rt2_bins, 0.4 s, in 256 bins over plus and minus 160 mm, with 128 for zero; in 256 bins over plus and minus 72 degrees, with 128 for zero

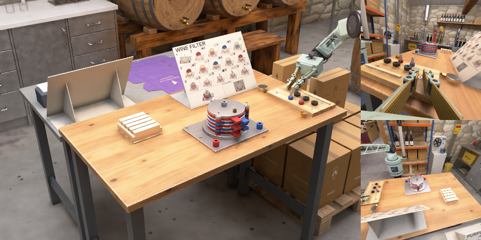R 827 -180 21, -27 93 -23, 96 28 0, 14. Camera -432 1355 899, 72 -49 -48, -57 -82 -2

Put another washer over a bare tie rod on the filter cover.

0 128 142 151 128 128 128 238
